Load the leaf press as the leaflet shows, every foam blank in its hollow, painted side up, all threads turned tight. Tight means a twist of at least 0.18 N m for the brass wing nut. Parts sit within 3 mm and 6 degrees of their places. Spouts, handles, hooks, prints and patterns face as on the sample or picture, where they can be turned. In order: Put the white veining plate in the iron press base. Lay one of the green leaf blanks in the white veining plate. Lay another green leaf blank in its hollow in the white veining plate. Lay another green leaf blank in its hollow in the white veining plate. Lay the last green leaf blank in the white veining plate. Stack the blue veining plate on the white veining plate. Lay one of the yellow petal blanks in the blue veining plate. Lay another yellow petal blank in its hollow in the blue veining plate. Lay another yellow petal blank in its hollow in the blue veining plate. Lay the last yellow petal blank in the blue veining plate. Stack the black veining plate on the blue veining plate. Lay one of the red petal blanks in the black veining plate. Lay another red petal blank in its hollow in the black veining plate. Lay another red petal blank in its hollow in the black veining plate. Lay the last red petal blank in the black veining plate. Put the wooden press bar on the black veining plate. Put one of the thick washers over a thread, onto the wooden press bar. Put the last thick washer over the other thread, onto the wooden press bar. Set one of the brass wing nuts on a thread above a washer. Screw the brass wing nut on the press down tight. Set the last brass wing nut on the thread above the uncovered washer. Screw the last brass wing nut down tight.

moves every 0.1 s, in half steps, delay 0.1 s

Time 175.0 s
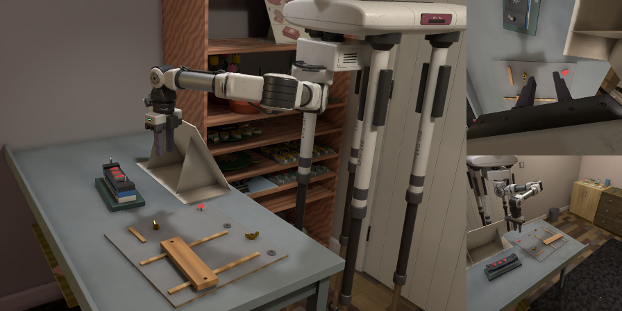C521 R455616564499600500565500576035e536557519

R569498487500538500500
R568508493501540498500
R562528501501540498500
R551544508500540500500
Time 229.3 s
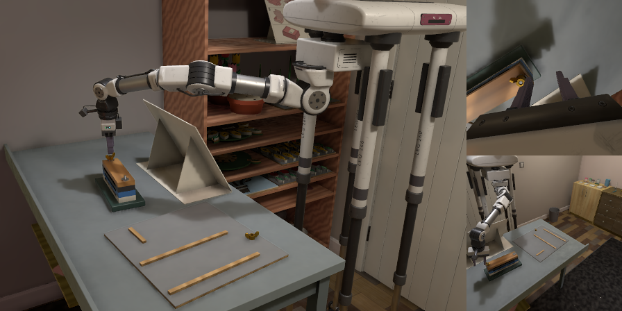C521 R395638627498599517476483595046e479562584

R518502473492468492500
R509504463488468495500
R499504463487468497500
R490502461488468501500
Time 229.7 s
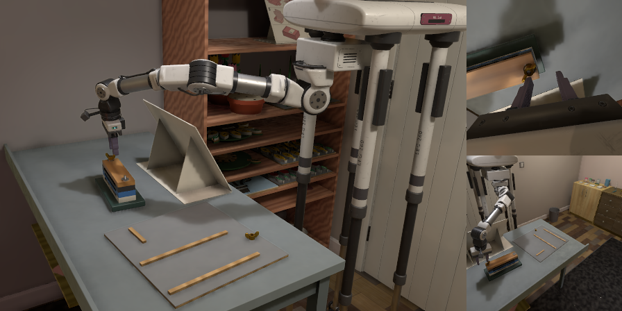C521 R398639622500599511454490588046e480561581

R485500473490468502500e498506500
R485500481493470504500
R490502492497482503500
hold
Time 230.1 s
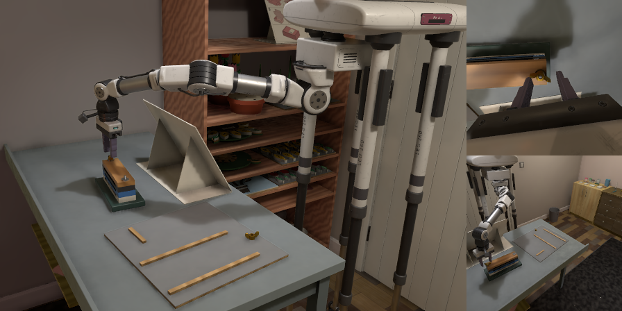C521 R395639617496600505436494576046e480561581

hold
R500500500500500500500
R500500500500498500500
R500502498500486498500
R501504498500474498500
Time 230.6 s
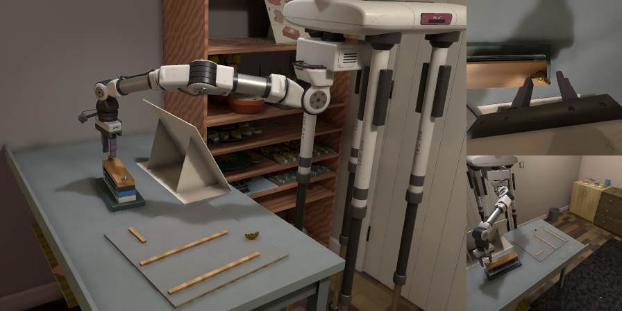C521 R395639616496600505435494575046e480561581

R502506500499468496500
R502504500497466497500
R502504500497466497500
R501504498500466498500
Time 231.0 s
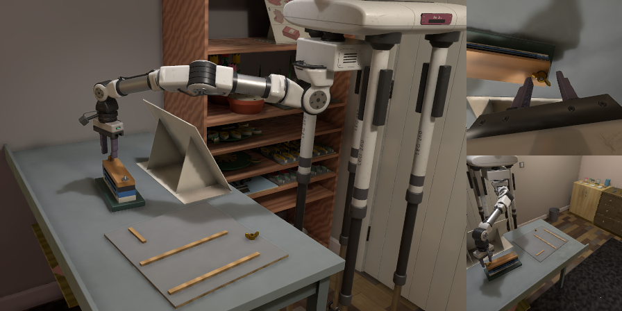C521 R396640616498600503419496558046e479562582

R501504498500466498500
R503506497500466498500
R503506497498466499500
R501504498498466499500
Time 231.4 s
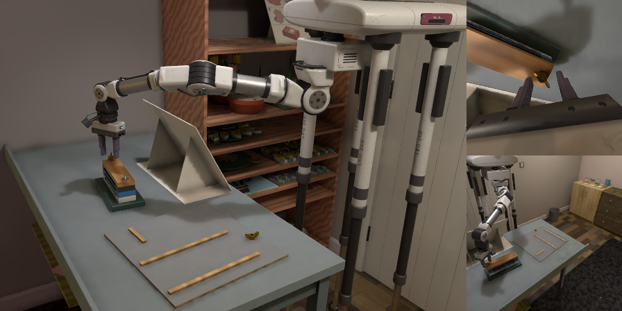C521 R396641616499600502408498539046e479562583

R501502498498466499500
R501504498500470498500
R502504500500480498500
hold
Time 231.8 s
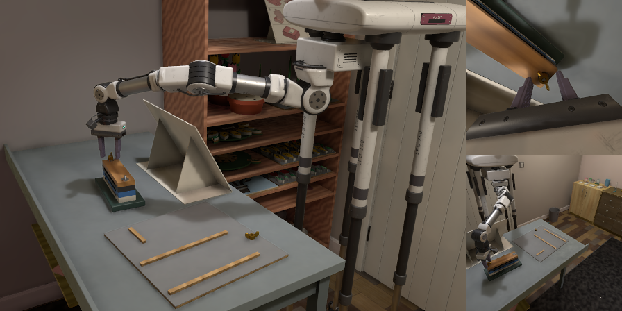C521 R396642615500600501401499515046e479562583

hold
R500500500500500500463
hold
hold
hold
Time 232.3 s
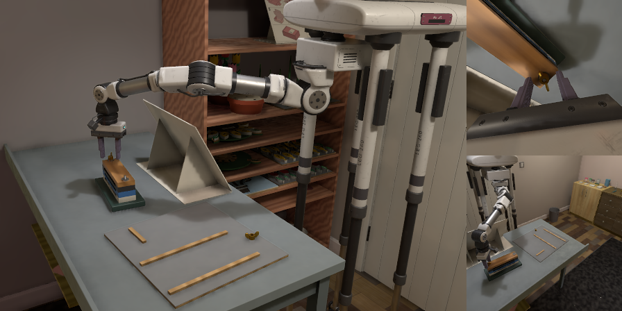C521 R396642615500600500401500513043e479563583

hold
hold
hold
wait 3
R500500500500530500500
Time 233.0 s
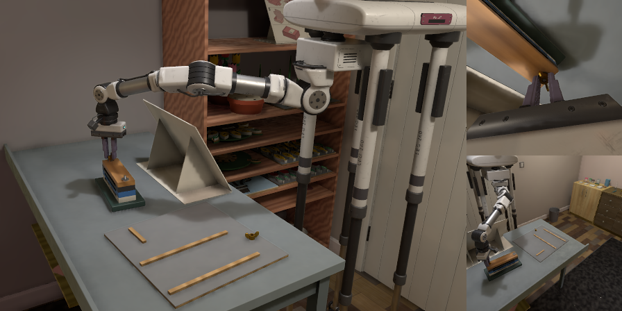C521 R396642615500600500401500513017e479563583

R500500500500560500500
R500500500500574500500
R500500498500574500504
R498500499500574500500e500504500
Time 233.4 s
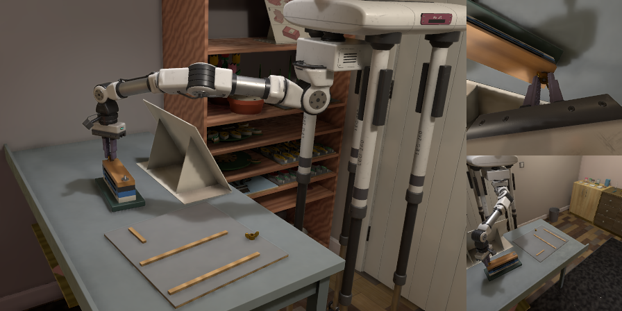C521 R396642615500600500411500545016e479564582

R498500500500576500500
R498500500500576500500
R498500500500574500500
R498500500500574502500e501500496
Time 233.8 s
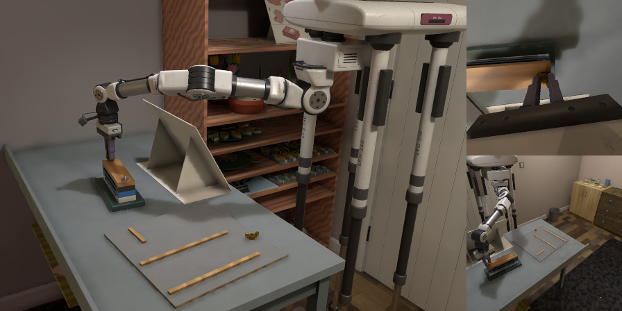C521 R396642615500600500446500584017e479566582

R500500500500576502500
R500500500500578500500
R500500500500574500500
R500500500500476500500e500496502
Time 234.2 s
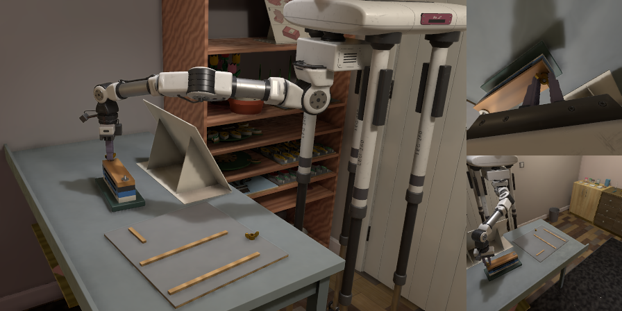C521 R396642615500600500494499600018e479566581

hold
hold
hold
hold
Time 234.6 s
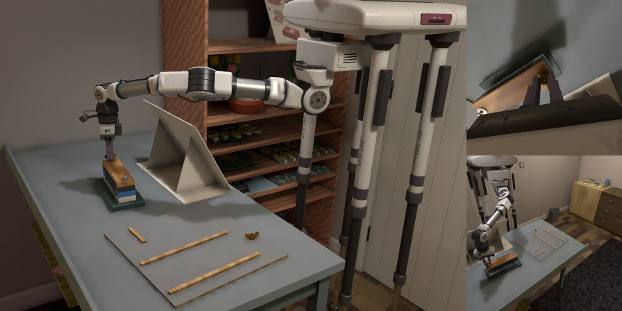C521 R396642615500600500484499599016e479566581

R500500500500500500518
hold
hold
hold
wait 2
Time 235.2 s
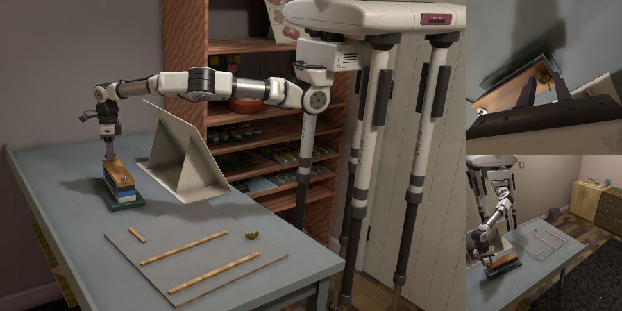C521 R396642615500600500484499599034e479566581

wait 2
R500478500
R503456495
R517448475500498500500
R535458450e528452437
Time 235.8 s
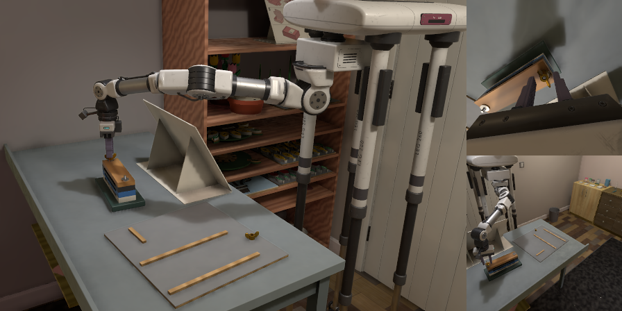C521 R397636615500600500484499599034e480562578

R550472426500496500500e540450414
R561486413e551454405
R568498409e557462405
R572504410501496498500
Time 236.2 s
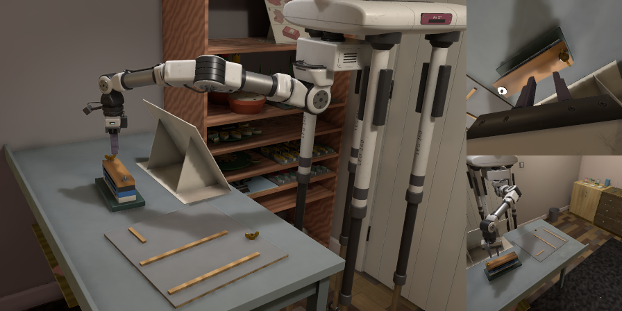C521 R405632602499600500482500598034e487554565

R573508414e564486410
R576508415500496500500e568494411
R578510417500496500500e573506412
R581512418500496498494e577508419
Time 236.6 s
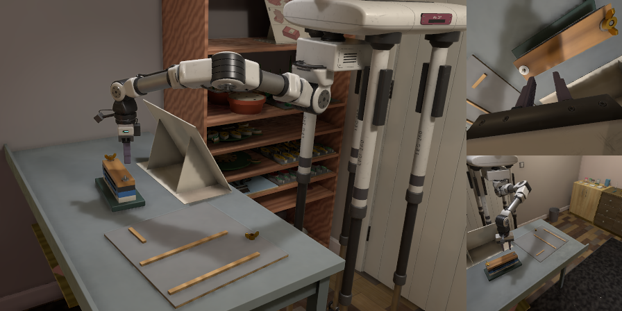C521 R420633583499600501480499598034e500550546

R582512422500496498500e578500431
R583510426
R587510427500496500500e589508437
R589512428e592514440
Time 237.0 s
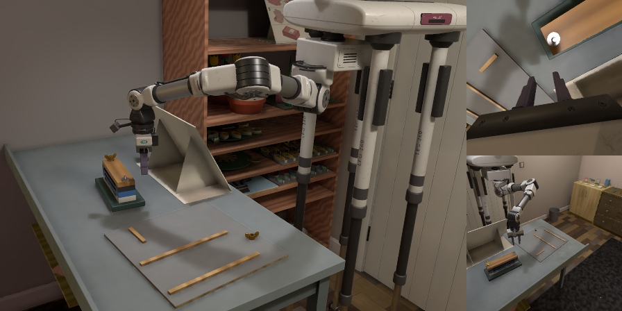C521 R437635567499600500477500597028e517550531

R592512432500496498500e593502452
R591510436500496498500e592488465
R594510439e597494468
R597512441501496498500e606520463
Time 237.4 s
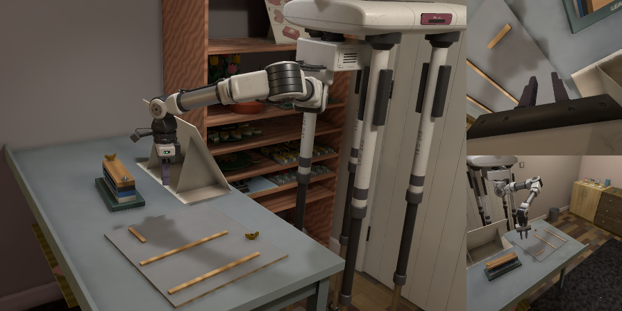C521 R458637551499600500474500597028e541550519

R599512444501496498500e612524468
R600512446500496500500e609506483
R600510448
R601512452500496498500
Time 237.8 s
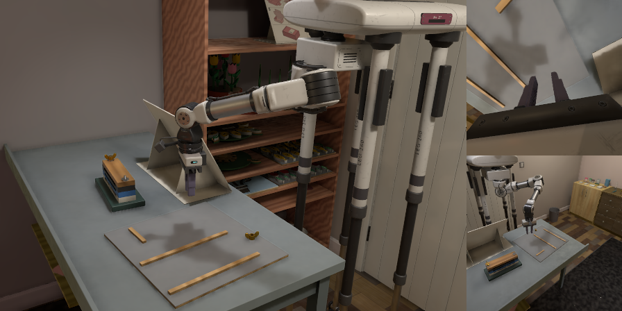C521 R476639541499600500472499596028e558553514

R602514456
R605520459500496500500e605492515
R604526464500496500500
R601534467
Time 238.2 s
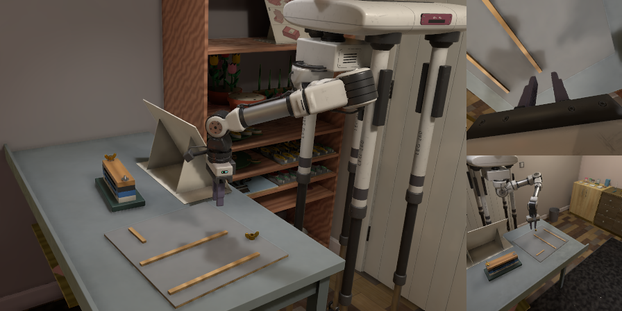C521 R497642532499600500470500595028e581552516

R592546471500498498500
R577556477500498500500
R552556485
R527550493500498500500e510522500
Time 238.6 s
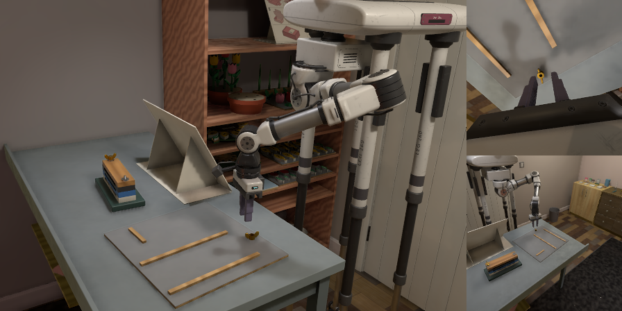C521 R516651525499600500468500595028e598555520

R510530498500498498500
hold
R500500500
hold
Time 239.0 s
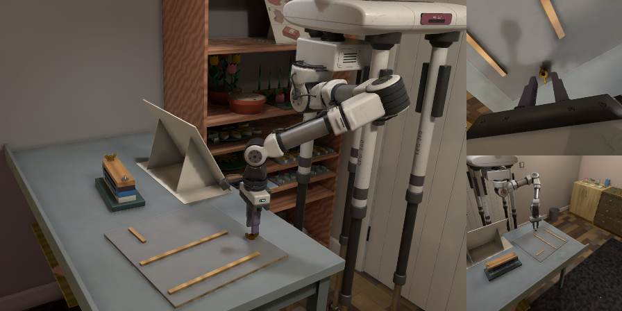C521 R519658524500600500467500594028e600558520

R500502500
R500516498
R497530497500498500500
R498534499
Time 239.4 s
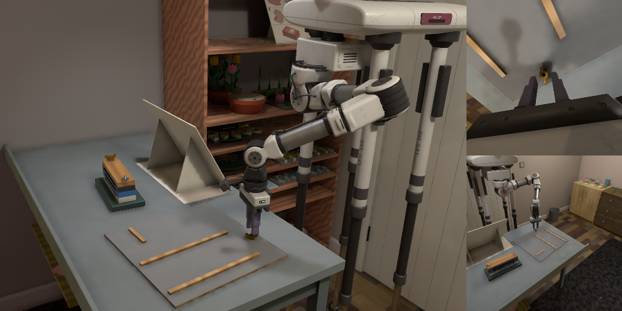C521 R519660524500600500467500594028e600558519

R500528498
R500516500
hold
hold
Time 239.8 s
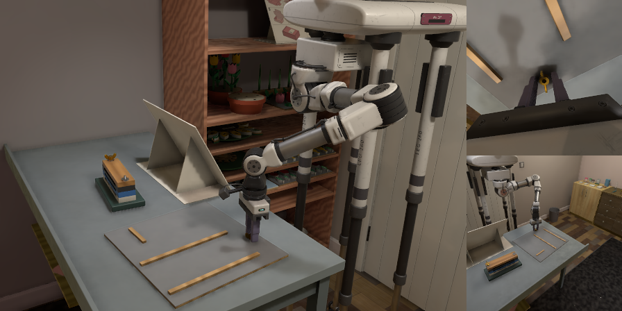C521 R519665524500600500466500594028e598563518

R500500500500500500481
hold
hold
hold
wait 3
